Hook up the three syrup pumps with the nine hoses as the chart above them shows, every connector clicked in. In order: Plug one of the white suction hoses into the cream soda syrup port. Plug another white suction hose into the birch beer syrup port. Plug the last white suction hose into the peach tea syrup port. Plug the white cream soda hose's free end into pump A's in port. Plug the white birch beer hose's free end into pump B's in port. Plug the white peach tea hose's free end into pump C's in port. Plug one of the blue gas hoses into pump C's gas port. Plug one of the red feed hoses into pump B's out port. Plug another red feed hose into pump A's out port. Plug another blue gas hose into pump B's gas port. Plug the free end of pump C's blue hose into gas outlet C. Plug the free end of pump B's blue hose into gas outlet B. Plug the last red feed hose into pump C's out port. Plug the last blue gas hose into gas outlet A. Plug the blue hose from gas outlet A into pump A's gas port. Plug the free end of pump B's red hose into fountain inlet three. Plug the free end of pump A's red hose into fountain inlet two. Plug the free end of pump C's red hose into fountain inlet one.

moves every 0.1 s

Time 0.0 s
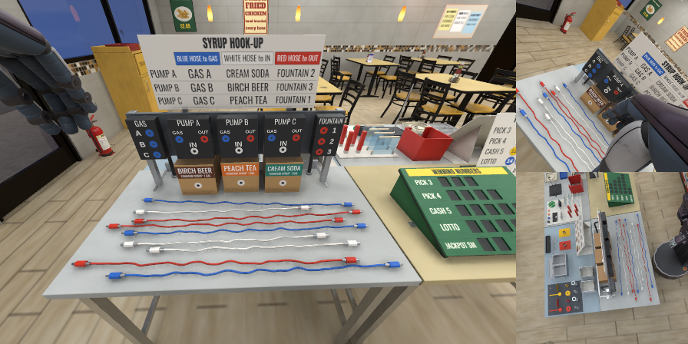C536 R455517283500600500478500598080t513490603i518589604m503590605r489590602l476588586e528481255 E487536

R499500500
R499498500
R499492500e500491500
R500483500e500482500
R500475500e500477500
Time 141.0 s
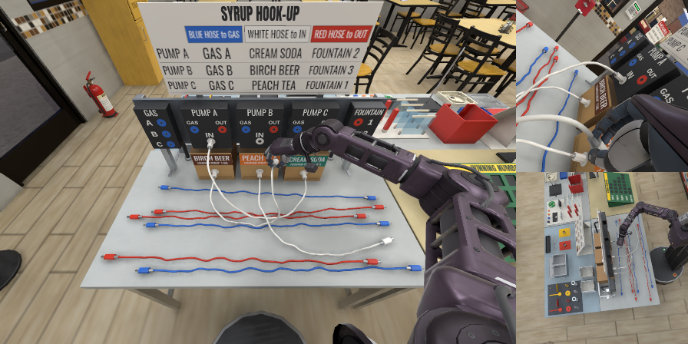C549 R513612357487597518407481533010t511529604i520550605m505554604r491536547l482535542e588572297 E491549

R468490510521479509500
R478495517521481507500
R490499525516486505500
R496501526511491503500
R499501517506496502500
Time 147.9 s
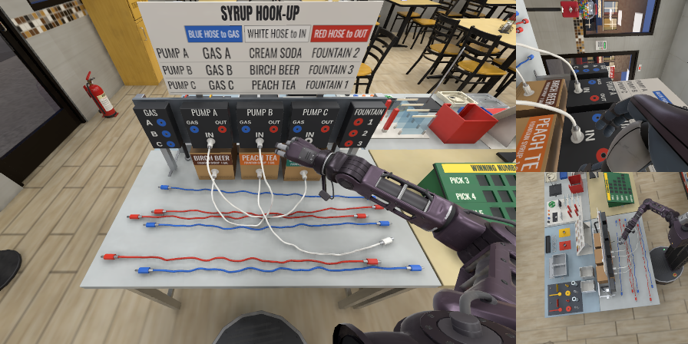C549 R525601357477556580412452508043t513511605i520567605m505567605r492534555l482533550e602584273 E491549

R536518476512511507500
R540520475510512507500
R545522473508514508500
R549524471506515509500
R553526469503516510500
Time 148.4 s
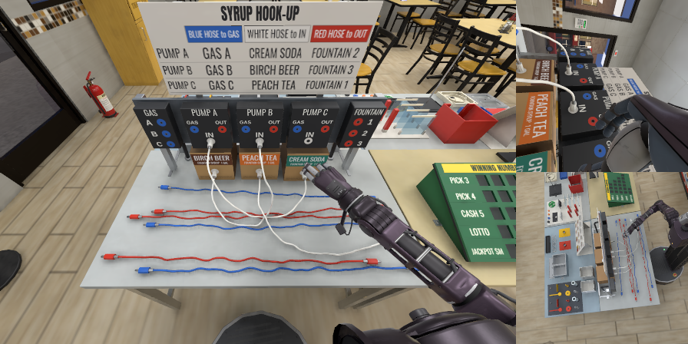C549 R543609345486540591421440515043t513511605i520567605m505567605r492534555l482533550e602598243 E491549

R554525469500516509500
R553525469495516508500
R554525469491516508500
R553524470488516507500
R554524470484517506500
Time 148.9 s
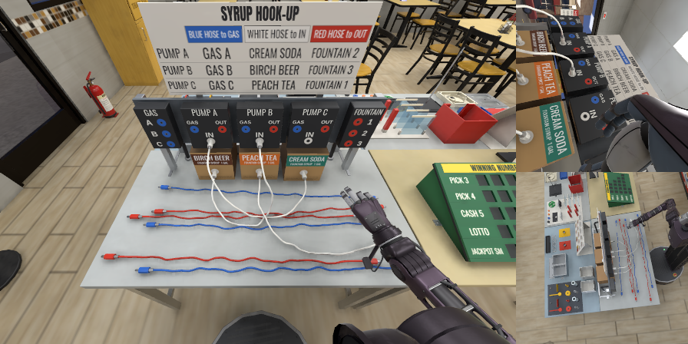C549 R572621328504546588439431539043t513511605i520567605m505567605r492534555l482533550e600595219 E491549

R553524470480517505500
R552524471476518503500
R548525474474517501500
R542526478472516500500
R531531486472516498500
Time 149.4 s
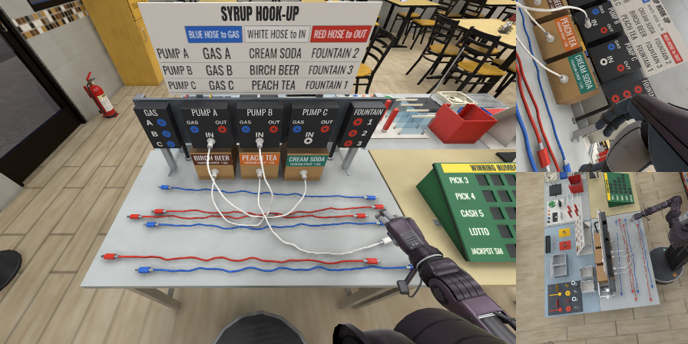C549 R596633314521577560457452577043t513511605i520567605m505567605r492534555l482533550e600588208 E491549

R520536493472515497500
R510537499477511497500
R504533501484507497500
R501522502492504498500
hold
